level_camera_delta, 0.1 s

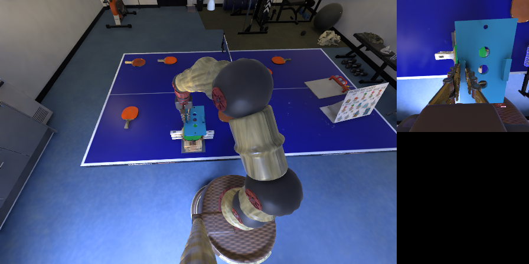R -76 700 497, 0 100 0, 100 0 5, 13. Base. Head -3 60. Camera 1037, 0 87 49, 100 0 0

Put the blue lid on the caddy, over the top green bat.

R501498499500500500487 B519507500
